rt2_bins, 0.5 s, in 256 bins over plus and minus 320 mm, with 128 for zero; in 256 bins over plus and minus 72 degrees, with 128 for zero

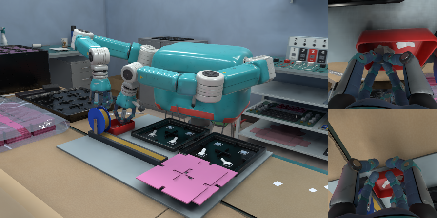R 404 -279 834, 0 0 -100, -29 96 0, 21, tips 0 -18 123, 17 0 123, 0 17 123, -18 0 123. L 398 -176 800, -5 -30 -95, 84 50 -21, 7, tips 0 11 121, 10 0 122, 0 -10 124, -7 0 123. Base. Camera 1293 535 1219, -82 -48 -31, -51 86 2

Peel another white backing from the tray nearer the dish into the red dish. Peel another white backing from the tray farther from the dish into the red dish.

0 124 146 126 126 125 163 211 128 128 128 128 128 128 128 128 128 128 128 128 131 152 133 135 127 128 213 128 130 128 130 128 128 128 125 128 125 128 128 128 128 128
